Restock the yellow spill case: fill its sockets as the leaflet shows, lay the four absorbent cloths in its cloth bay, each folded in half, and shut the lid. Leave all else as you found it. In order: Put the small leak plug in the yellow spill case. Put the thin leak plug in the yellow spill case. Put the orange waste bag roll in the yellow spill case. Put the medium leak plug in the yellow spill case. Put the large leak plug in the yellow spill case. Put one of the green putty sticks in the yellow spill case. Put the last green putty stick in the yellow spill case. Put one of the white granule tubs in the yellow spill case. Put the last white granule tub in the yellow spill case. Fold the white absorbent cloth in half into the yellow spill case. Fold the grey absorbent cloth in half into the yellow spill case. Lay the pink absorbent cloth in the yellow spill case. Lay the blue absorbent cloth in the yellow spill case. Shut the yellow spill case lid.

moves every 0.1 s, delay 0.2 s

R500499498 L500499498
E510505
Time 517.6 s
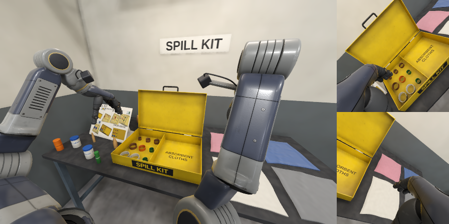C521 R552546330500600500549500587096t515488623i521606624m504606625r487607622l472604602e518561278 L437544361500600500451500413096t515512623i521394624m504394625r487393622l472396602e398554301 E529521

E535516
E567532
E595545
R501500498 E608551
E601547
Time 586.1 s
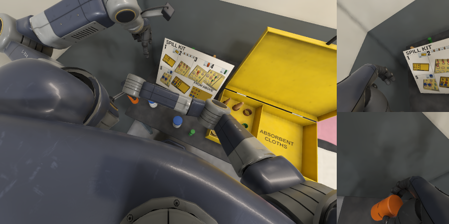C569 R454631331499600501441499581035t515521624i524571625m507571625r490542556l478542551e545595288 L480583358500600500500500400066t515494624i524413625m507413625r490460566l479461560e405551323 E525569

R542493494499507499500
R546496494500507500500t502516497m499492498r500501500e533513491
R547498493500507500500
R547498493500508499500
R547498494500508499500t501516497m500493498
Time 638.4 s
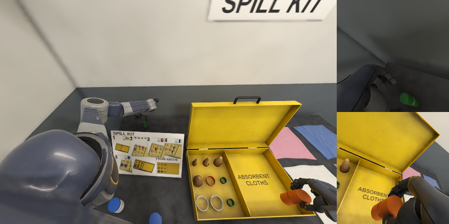C545 R619626271500600500525500597035t515520624i524571625m506570625r490543556l478542551e581625198 L451664400499600500584501445050t515486624i523421626m506420625r490460566l478461559e427576332 E528545

R469507514500483500500e498502503
R470507514501483501500e500501503
R470506514501484501500e501501505
R470506514500484500500
R470506514500484500500t502515497
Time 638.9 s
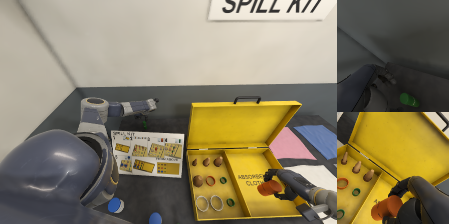C545 R602630280500600500493500600035t515520624i524571625m506570625r490543556l478542551e580626201 L451664400499600500584501445050t515486624i523421626m506420625r490460566l478461559e428576332 E528545

R470507513500484500500
R470507513501483500500
R470506514501483501500
R469506514500484501500
R470507513500485500500e513496511
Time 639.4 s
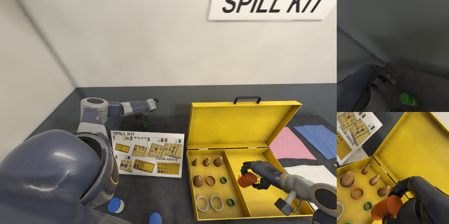C545 R586634288500600500462500593035t515520624i524571625m506570625r490543556l478542551e582626205 L451664400499600500584501445050t515486624i523421626m506420625r490460566l478461559e428576332 E528545

R473512512501486500500
R476517510501488500500
R481525508500491500500
R485533505500494500500
R489540503
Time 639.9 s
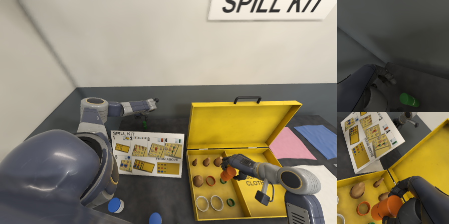C545 R570641296500600500439500579035t515520624i524571625m506570625r490543556l478542551e584626210 L451664399499600500584501445050t515486624i523421626m506420625r490460566l478461559e427576332 E528545

R492542502e472508493
R494534500e479505494
R497522499
R499510499
hold
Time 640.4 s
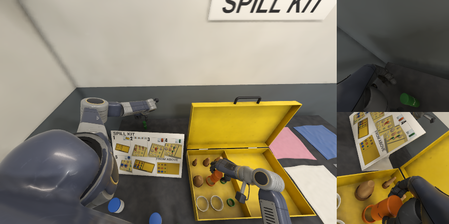C545 R566662298500600500436500577035t515520624i524571625m506570625r490543556l478542551e571630207 L451664399499600500584500445050t515486624i523421626m506420625r490460566l478461559e428576332 E528545

hold
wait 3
R501500498
hold
hold
R500499498
